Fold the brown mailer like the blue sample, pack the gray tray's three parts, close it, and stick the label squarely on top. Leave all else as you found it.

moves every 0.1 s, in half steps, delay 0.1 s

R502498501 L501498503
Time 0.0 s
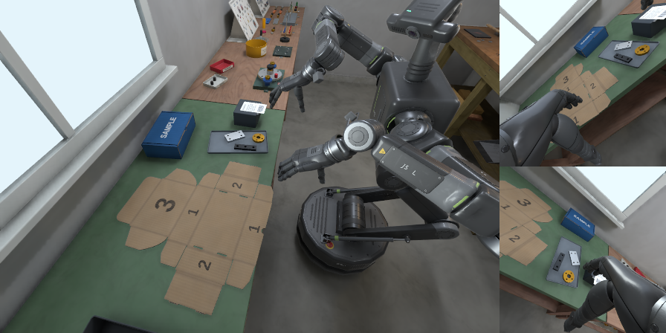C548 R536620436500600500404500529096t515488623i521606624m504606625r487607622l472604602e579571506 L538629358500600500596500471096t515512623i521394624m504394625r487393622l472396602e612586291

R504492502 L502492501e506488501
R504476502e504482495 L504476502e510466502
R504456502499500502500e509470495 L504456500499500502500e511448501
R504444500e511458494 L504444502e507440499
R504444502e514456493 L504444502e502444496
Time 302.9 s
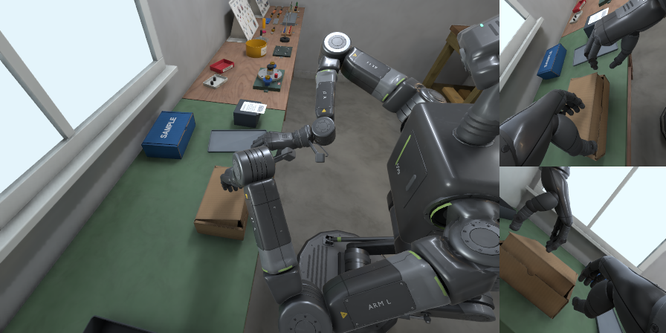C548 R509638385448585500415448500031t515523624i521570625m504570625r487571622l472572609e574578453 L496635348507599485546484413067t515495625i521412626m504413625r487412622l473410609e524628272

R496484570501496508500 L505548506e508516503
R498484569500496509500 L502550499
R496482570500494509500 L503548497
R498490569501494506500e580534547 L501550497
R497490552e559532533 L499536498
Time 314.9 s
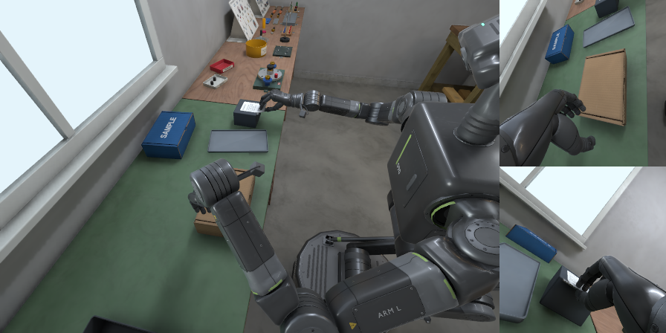C548 R517650479430569518433428517000t515540623i521555625m504555625r487553622l473552609e644646459 L477633330507598479548478415052t515487624i521420625m504420625r487419622l473417609e524621266

R531442491m500497499
R536432488t500504499i500494498r500499500
R539428489t500502499i499495498r500501501
R540426482t500501499i499497498
R538426472t500503499i499496499l500499500
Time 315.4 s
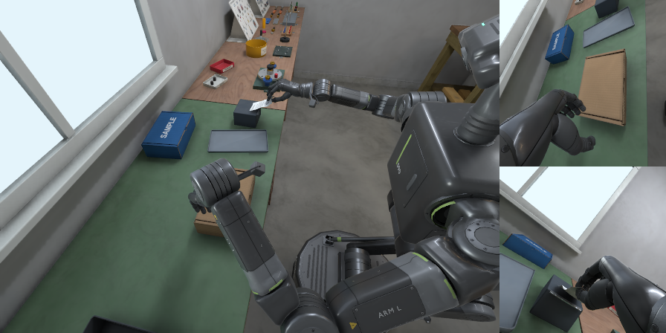C548 R525635477430570518433428517000t515540623i521552625m504552624r488550621l473551609e650639463 L477633330507598479548478415052t515487624i521420625m504420625r487419622l473417609e524621266

R523438453
R503454433i500496499m500499500l500499500
R481470414500498500500
R470486404l500499500
R464492400m500498499
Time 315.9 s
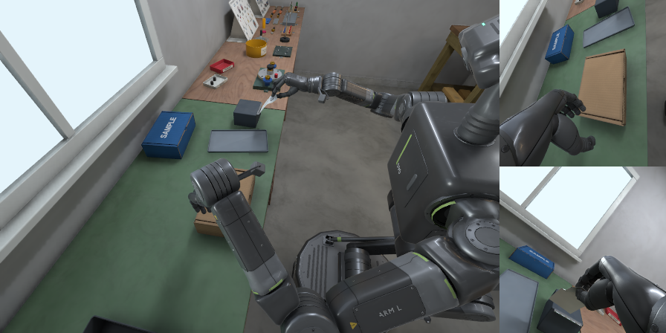C548 R526623462431570518432428517000t515540623i521551625m504552624r488550621l473550609e649638464 L477633330507598479548478415052t515487624i521420625m504420625r487419622l473417609e524621266

R463494398t501504499r500499500
R463494398501498502500t501505498i500496498
R462494396500496500500t501506498i500495498
R463492398500496500500t501507498m501498499r500499499
R463492398t501505499i499496499
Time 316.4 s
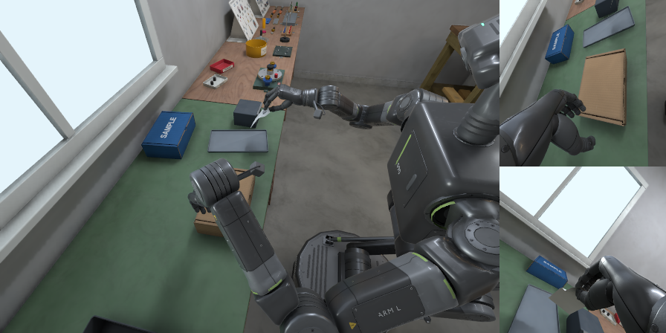C548 R516623436430570517432428516000t515540623i521551625m504552624r488549621l473549609e626649458 L477633330507598479548478415052t515487624i521420625m504420625r487419622l473417609e524621266

R463494398t501506498i499495498
R463494398500498500500t501504499i499495498e404526438
R464494400t501503499i500496498r500501501e410518435
R464494400500498500500e416516430
R464494400e420512424
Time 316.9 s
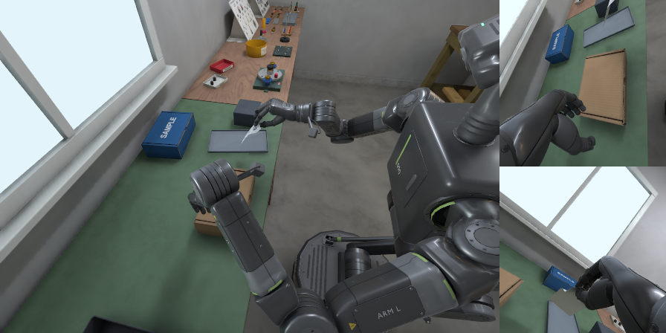C548 R507622411430570516432428515000t515540623i521551625m505551624r488549621l473549609e601657443 L477633329507598479548478415052t515487624i521420625m504420625r487419622l473417609e524621266

R462494401500498500500i499497499r500499500
R463494398
R463494398498496501500e435486437
R464494400e433462467
R464494404e432454471
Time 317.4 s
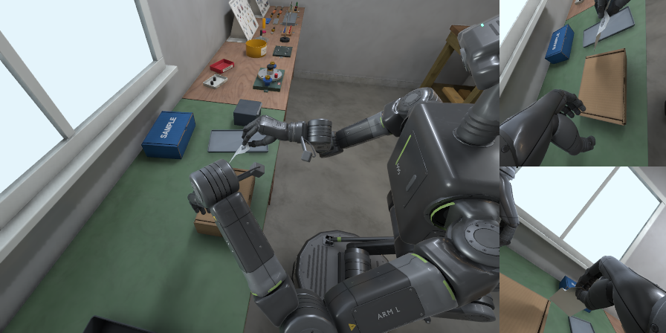C548 R497621385430570514432428514000t515540623i521552625m505551624r488549621l473549609e582658424 L477633329507598479548479415052t515487624i521420625m504420625r487419622l473417609e524621266

R464494404500498500500e440466448
R466496404t501505498i500495498m500498499r500499500e451480430
R468498409500498500500t501504499e464484429
R472504423t501503499i500496499e469478450
R480516454501498502500e479478487
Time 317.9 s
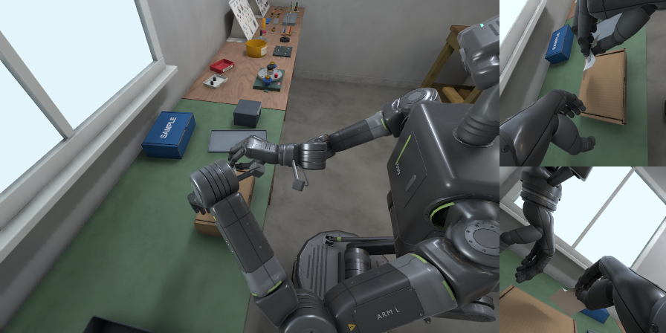C548 R487620361430570514431428513000t515540623i521551625m504551624r488548621l473549609e568650410 L477633329507598480548479415052t515487624i521420625m504420625r487419622l473417609e523621266

R486526484e494492507
R494520501e504502509
Re503504503
hold
hold
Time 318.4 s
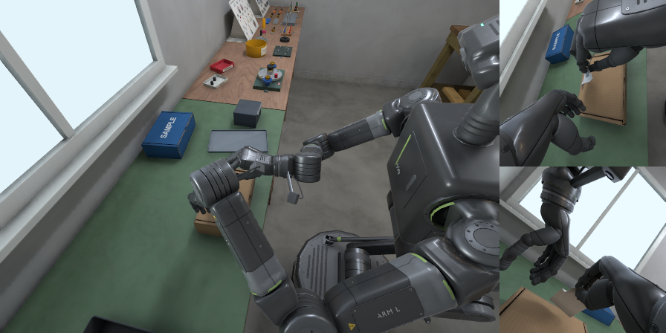C548 R484624357429569514432428512000t515540623i521551625m504551624r488548621l473549609e566648409 L477633329507598479548479415052t515487624i521420625m504420625r487419622l473417609e524621266

hold
R503498503
R504498505
hold
hold
hold
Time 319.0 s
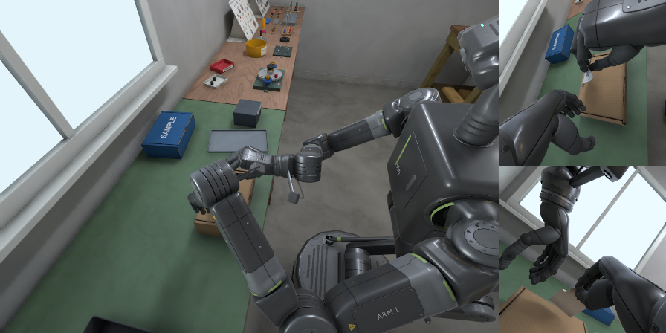C548 R484624357429569514432428512000t515540623i521551625m504551624r488548621l473549609e566648409 L477633329507598480548479415052t515487624i521420625m504420625r487419622l473417609e524621266

R490508502506488499500 L499502512
R480520505512478497500 L495506524
R481524506512480497500 L492508532
R490520502508486499500 L492508530
R504520498 L493508529
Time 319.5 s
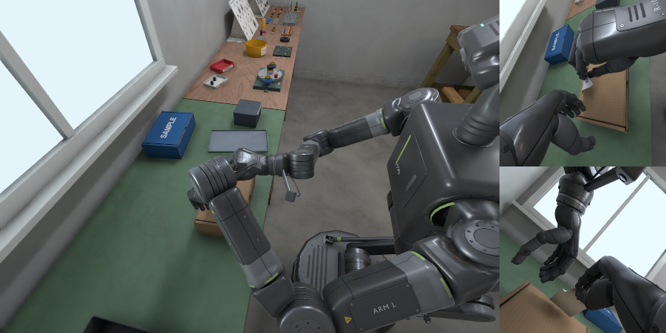C548 R481628357429570510430429500000t515540623i521551625m504551624r488548621l473549609e567648414 L476635334507598479548478415052t515487624i521420625m504420625r487419622l473417609e523621269

R516522497 L493508527
R529526496 L493510529
R535530495e521520508 L492510530
R537538494 L492510530
R533542496 L493508527
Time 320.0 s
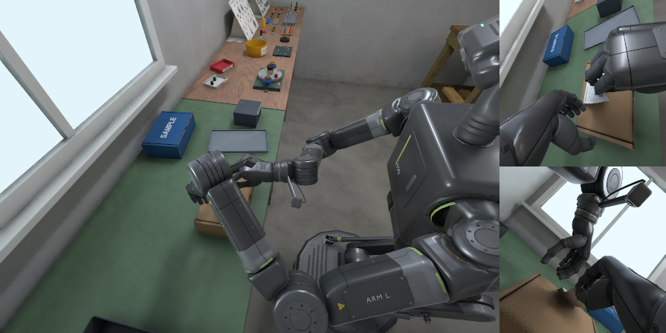C548 R486636356429570510430429497000t515540623i521551625m504551624r488548621l473549609e571651416 L473638341507598479548478415052t515487624i521420625m504420625r487419622l473417609e521621275

R529548496 L497504519
R523544496 L504500514
R514528498 L513506534
L522514558
R503500501 L522520558
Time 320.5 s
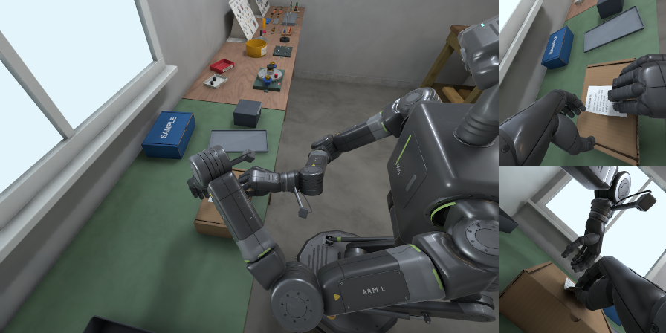C548 R491645355429570510430429497000t515540623i521551625m504551624r488548621l473549609e578657417 L474640349507598480548479415052t515487624i521420625m504420625r487419622l473417609e521622282

L515522539
L509528516
L509534505
L506536499
L505536498
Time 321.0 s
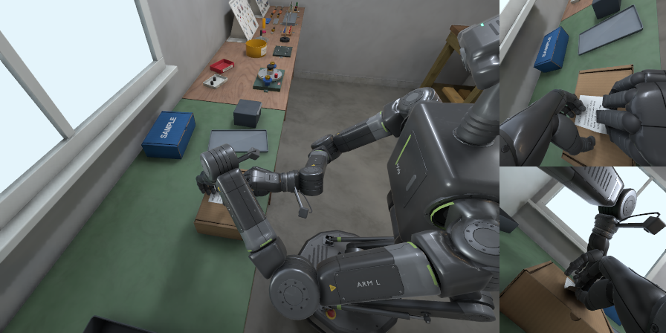C548 R491645355429570510430429497000t515539623i521551625m504551624r488548621l473549609e578657417 L476647354507598480548479415052t515487624i521420625m504420625r487419622l473417609e522625284

L505532496
hold
Li501496501
Lm500498501
L506526493i501495502m500497501
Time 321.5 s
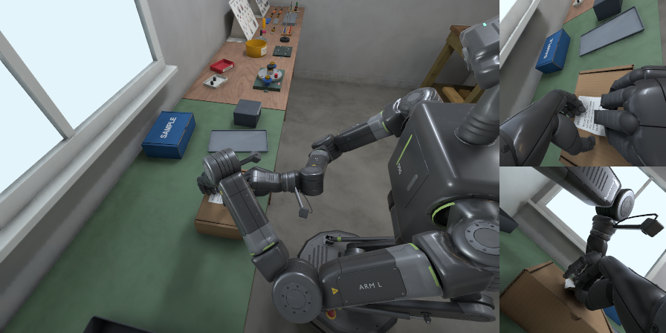C548 R492646355429570510430429497000t515539623i521551625m504551624r488548621l473549609e578657417 L476648355505598483549482414050t515487624i520423624m504422625r487419622l473417609e523627283

Li501494502
Li502493502m500496501
R498498501
Li502492501
Lm500497501
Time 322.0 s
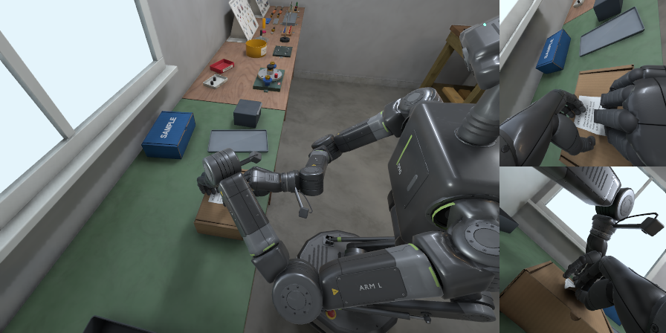C548 R491645355429570510430429497000t515539623i521551625m504551624r488548621l473549609e578657417 L476648355505598483549483414051t515487624i521422625m504420625r487419622l473417609e523627283

Li502492501
Li502491501
hold
Rt501502500i500498500m500499500 Li502490501
R499498503t501500500i500500501m500499500
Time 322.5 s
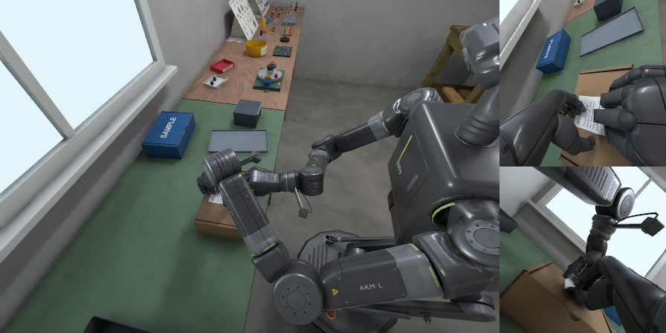C548 R491645355429570510430429497000t515539623i521551625m504551624r488548621l473549609e578657417 L476648355505598483549483414051t515487624i521422625m504420625r487419622l473417609e523627283

Rt500499500i500501500m500501500r500501500l500501500 Lm499497501
R497496503t500498500i500505501m500502500r500502500l500502500 Li502489501
R497494503t500498500i500504500m500503500r500503500l500503500
R500494504t500498500i501508501m500504500r500504500l500504500
R505494502t499490500i500514500m500511501r500511500l500510500 Li502489500
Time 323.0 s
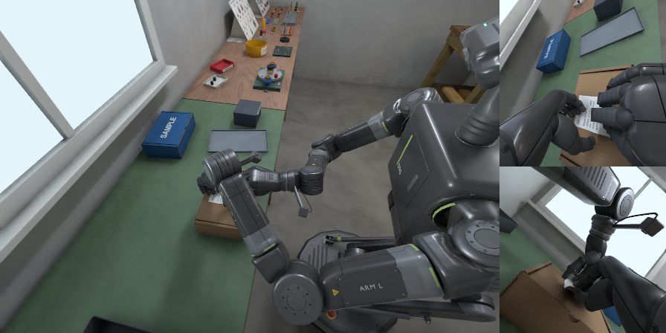C548 R491644355429570510430429497001t516536624i521551626m504554624r488551621l473552609e577657417 L476648354505598483549483414052t515487624i521421625m504419625r487419622l473417609e523627283

R513496501t499485500i500516501m500513501r500516501l500515500e501498506 Li503488500m499498500
R521496497t498485500i500513500r500512500l500511500
R528494494t498488500i500505499r500508500l500508500 Li502487501
R535494491500498500500t500495500l500505500 Lm500497501
R532498494t500504500m500501500 Li500486501
